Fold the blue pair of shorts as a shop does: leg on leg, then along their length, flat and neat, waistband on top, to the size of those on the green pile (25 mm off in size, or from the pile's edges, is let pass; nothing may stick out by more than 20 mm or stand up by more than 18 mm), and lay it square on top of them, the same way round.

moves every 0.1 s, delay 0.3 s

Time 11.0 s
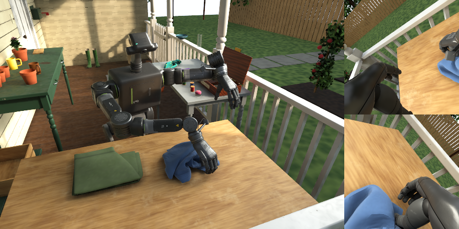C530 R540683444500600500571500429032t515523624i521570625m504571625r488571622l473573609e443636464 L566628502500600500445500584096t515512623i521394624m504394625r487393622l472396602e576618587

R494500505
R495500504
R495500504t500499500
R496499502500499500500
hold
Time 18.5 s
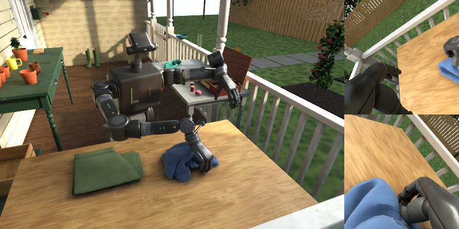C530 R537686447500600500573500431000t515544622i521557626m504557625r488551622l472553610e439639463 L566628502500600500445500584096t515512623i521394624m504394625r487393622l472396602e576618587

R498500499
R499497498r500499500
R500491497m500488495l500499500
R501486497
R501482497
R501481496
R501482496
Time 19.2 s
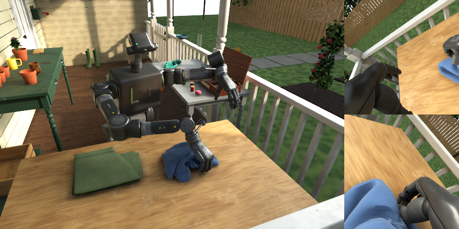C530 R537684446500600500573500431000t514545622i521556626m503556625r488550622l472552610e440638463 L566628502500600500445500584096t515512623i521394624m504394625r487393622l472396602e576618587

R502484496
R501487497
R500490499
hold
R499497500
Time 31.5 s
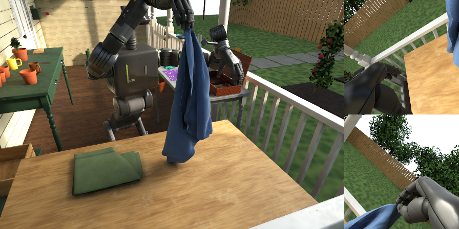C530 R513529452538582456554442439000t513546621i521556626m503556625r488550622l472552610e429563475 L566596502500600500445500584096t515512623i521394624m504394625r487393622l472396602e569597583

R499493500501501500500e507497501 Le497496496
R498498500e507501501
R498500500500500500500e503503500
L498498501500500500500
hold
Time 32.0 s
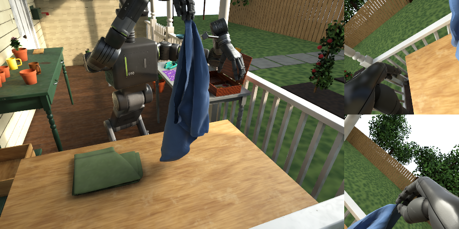C530 R513523452537582457554443438000t513546622i521556626m503556625r488550622l472552610e433558476 L566591502500600500445500584096t515512623i521394624m504394625r487393622l472396602e568592581

hold
hold
R498497501500499499500 L499498500500500501500
R498497502500497499500 L500499499499501502500t500499500r500501500l500501500
R498497503500494498500 L501499499498501504500i500501500m500501500
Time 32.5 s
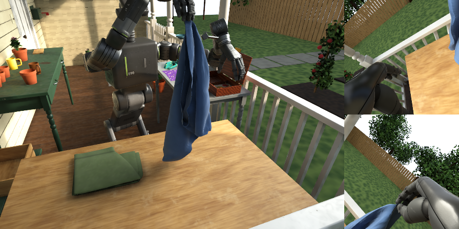C530 R513523452538582457554443438000t513546621i521556626m503556625r488550622l472552610e433559476 L566591502500600500445500584096t515512623i521394624m504394625r487393622l472396602e568592581

R498497504500492498500 L503499499498501505500t500501500i500501500m500501500r500502500l500501500
R498497504500491497500 L503499499498502505500t500499500m500502500r500501500
R499497505500491497500 L503499499497502505500i500501501r500501500l500500501
R499498505500490497500 L503500499497502506500t500498501
R499497505500490497500 L503500499497502506500m500502500r500501500l500501501
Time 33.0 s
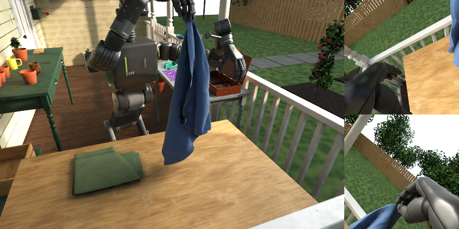C530 R514522453544581461558441444000t513546621i521556626m503556625r488550622l472552610e432561474 L567591501493600498447498585096t515512623i521396624m504395625r488395622l472397602e568593582

R499497504500490497500 L503500498497502506500r500501500
R499497505500490496500 L503500499497502506500t500498500i500501500r500502500l500501501
R499497505500491496500 L503500499497502506500m500501500
R498497505500491497500e494504496 L503500499497502506500t500498501i500502501l500501501
R499497505500490497500e491503495 L503500499497502506500m500501500r500501500
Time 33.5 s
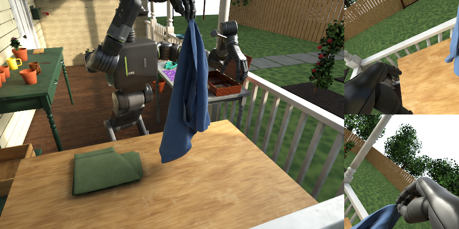C530 R515522455553578468564438454000t513546621i521556626m503556625r488550622l472552610e431564473 L569592500483598494450497587096t515510624i521397625m504397625r488396622l472398603e568595583

R499497504500490497500e491503495 L503500498497502506500m500502500r500501500
R499497504500490497500e496504497 L503499498497502506500i500501500r500501500
R499498504500490497500e493504496 L503500498497502506500t500499500i500501500m500502500r500502500
R499498504500491497500 L503501499497502506500t500496501l500501501
R499496504499491497500 L503500499497502506500t500490502i500503501m500503500r500502500l500502501
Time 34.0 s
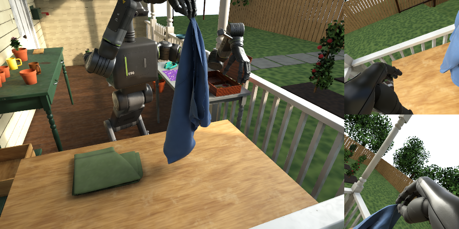C530 R516521458563575479567434467000t513546621i521556625m503556625r488550622l472552610e427568470 L571592499470595489454496589093t515507624i521399626m504399625r488398622l472399604e568597584

R499498505500490497500 L503501499497502506500t500498500i500501500m500501500
R499498505500490497500 L503500498497502506500t500494501i500503501m500502500r500501500
R499497504500490496500 L503500498497502506500t500505499i500499499
R500497504500490496500 L503500498498502506500t500496500i500502500m500503500r500502500l500499500
R500497504500490497500 L502501498498502506500t500504499i500498499m500501500
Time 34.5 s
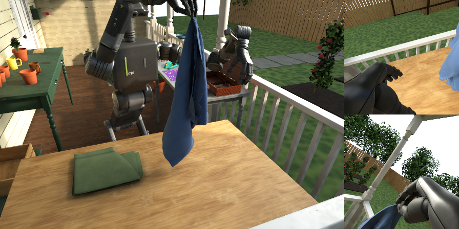C530 R517521460569571490569430479000t513546621i521556625m503556625r488550622l472552610e426570469 L573593498459590486458495591085t515501626i521402626m504402625r488400622l472403606e568599584

R499498505500491497500 L502500498497502506500t500501500i500499500m500501500
R499497505500491497500 L503500499497502506500t500492501i500505501m500503500
R499497505500490497500 L503500499497501506500t500500499i500503499m500501500r500501500l500501501
R500497504500490497500 L503501499497502506500t500495500i500502500m500502500
R500498504500491497500 L503501498497502505500t499506498i500497499m500499500r500502500l500499500
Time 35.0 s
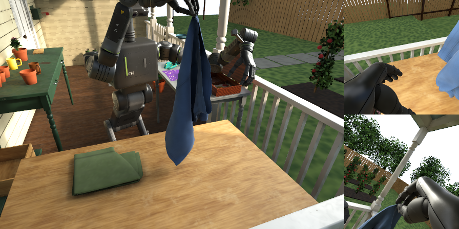C530 R518520463574567502567427491000t513546621i521556625m503556625r488550622l472552610e428573469 L575594496449584484462495592083t515501626i521402626m504404625r488402621l472402606e567601583

R500498504500491497500 L503501498497502506500t500502500i500501500m500501500l500501500
R499498504500490497500 L502501498497502506500t500495500i500505500m500503500r500502500
R499497504500490497500 L502500499497502506500t500501500i500499500m500501500
R500497504500490497500 L503500499497502506500t500495500i500501500m500502500r500502500l500501501
R500497505500490497500 L503500498497502506500t500502499m500499500
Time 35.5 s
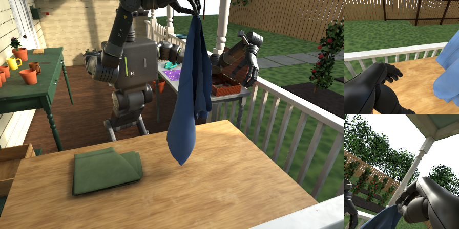C530 R519520465575564515564423503000t513546621i521555625m503556625r488550622l472552610e431574471 L577595495439577482466495594079t515500625i521406626m504406625r488404621l472404606e566602581

R500498505499490497500 L503501498497502506500i500501499m500501500
R499498504499491497500 L502500498497502506500t500500499i500499500
R499498504500491497500 L502501498498502506500t499500500i500501500r500501500l500501501
R500497504500491497500 L502500498498502505500t500499500
R500497504500490497500 L503500499497501505500m500501500r500502500l500501501
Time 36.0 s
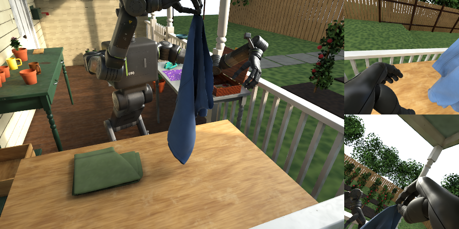C530 R520519468575560528559420515000t513546621i521555625m503556625r488550622l472552610e435573473 L579595494430569481470496595077t515499624i521406625m504408625r488406621l472405607e565602579

R500497505500490497500 L503501499497501506500t500496500
R500498505500491497500 L502502498497502506500t500499500i500502500m500502500r500502500l500502501
R500498505500491497500 L502501498497502506500t500496500
R500498504500490497500 L502500498497502506500t500501500r500502500
R500497504500490497500 L502500498498502506500t500501500i500501500
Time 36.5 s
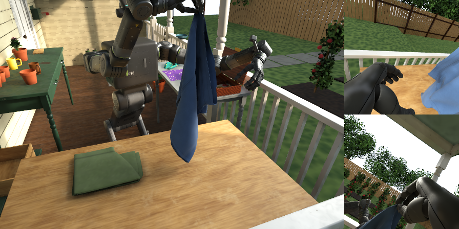C530 R521518470572557539552418523000t513546622i521555625m503556625r488550622l472552610e438571475 L581596493423561480473497596073t515496624i521408626m504409625r488408621l473408608e565602577

R500498505500492497500 L502500499498502505500t500501500i500501500m500501500
R499498504500494498500 L501500500498501504500
R498498503500495499500e498485506 L500500500498501503500
hold
L498498500
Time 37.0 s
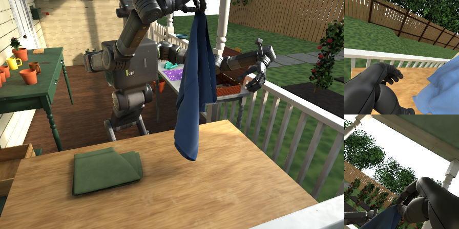C530 R523518472568553551543415531000t513546622i521555625m503556625r488550622l472552610e442563480 L583597492416551480477499597071t515496624i521410626m504410625r488410621l472408608e563600572

hold
hold
R498499501500500499500
hold
L497498501
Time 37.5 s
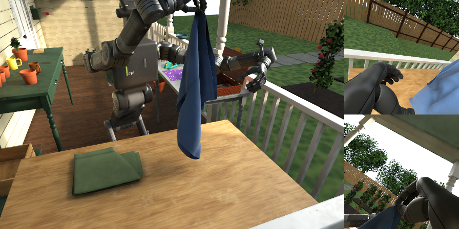C530 R522518472566553553542415532000t513546622i521555625m503556625r488550622l472552610e441561480 L583597491415550480477500597071t515496624i521410626m504411625r488410621l472408608e563599571

L496497502
hold
hold
hold
hold
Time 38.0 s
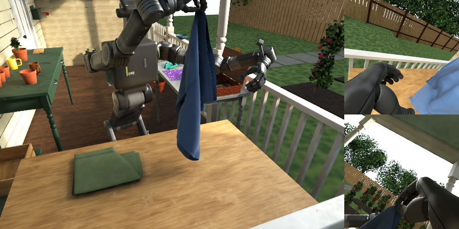C530 R523518472567553553541415532000t513546622i521555625m503556625r488550622l472552610e441561480 L583596492416550480477500597071t515496624i521410626m504411625r488410621l472408608e563600572

hold
hold
hold
hold
hold
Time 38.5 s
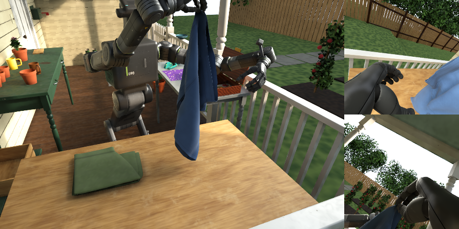C530 R523518472567553553541415532000t513546622i521555625m503556625r488550622l472552610e441561480 L583597492416550480477500597071t515496624i521410626m504411625r488410621l472408608e563600572

hold
hold
hold
hold
hold
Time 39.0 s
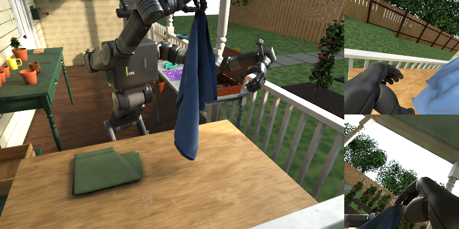C530 R523518472567553553541415532000t513546622i521555625m503556625r488550622l472552610e441561480 L583597492416550480477500597071t515496624i521410626m504411625r488410621l472408608e563600572

hold
hold
hold
hold
hold
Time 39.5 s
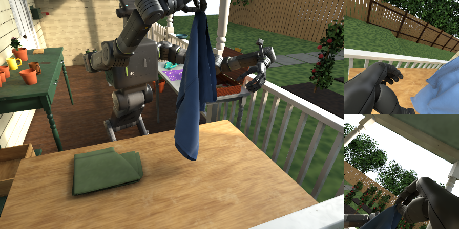C530 R523518472567553553541415532000t513546622i521555625m503556625r488550622l472552610e441561480 L583597492416550480477500597071t515496624i521410626m504411625r488410621l472408608e563600572

hold
hold
hold
hold
hold
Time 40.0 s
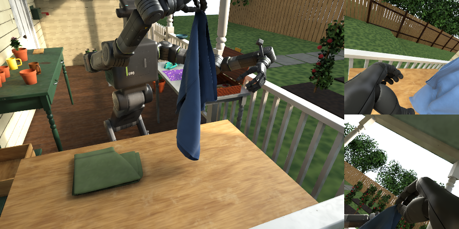C530 R523518472567553553541415532000t513546622i521555625m503556625r488550622l472552610e441561480 L583597492416550480477500597071t515496624i521410626m504411625r488410621l472408608e563600572

hold
hold
hold
hold
hold
hold
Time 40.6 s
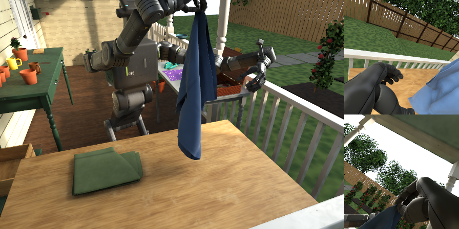C530 R523518472567553553541415532000t513546622i521555625m503556625r488550622l472552610e441561480 L583597492416550480477500597071t515496624i521410626m504411625r488410621l472408608e563600572

hold
hold
hold
hold
hold
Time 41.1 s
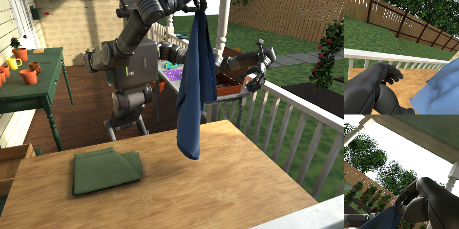C530 R523518472567553553541415532000t513546622i521555625m503556625r488550622l472552610e441561480 L583597492416550480477500597071t515496624i521410626m504411625r488410621l472408608e563600572

hold
hold
hold
hold
hold
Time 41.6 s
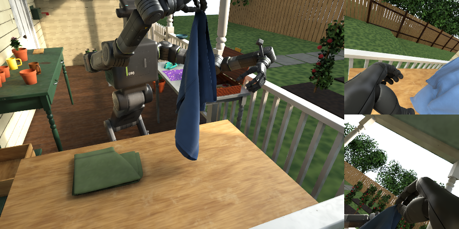C530 R523518472567553553541415532000t513546622i521555625m503556625r488550622l472552610e441561480 L583597492416550480477500597071t515496624i521410626m504411625r488410621l472408608e563600572

hold
hold
hold
hold
hold
